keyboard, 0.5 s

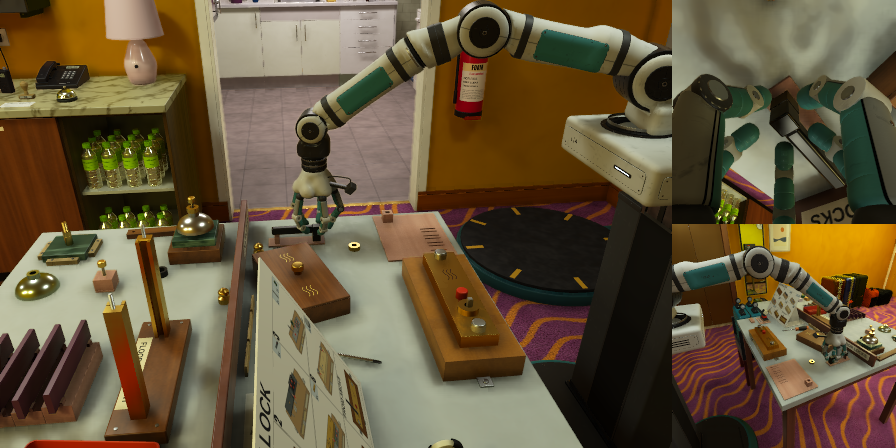R -54 619 1173, 0 100 0, -99 0 -11, 45, tips 0 -30 147, 29 -9 146, 18 24 147, -18 25 146, -29 -10 146. Base. Camera 662, 0 47 88, 100 1 0

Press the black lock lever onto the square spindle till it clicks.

> f3 x10 thumb 0 5 0 index -3 1 0 middle -3 -3 0 ring 2 -3 0 little 4 1 0
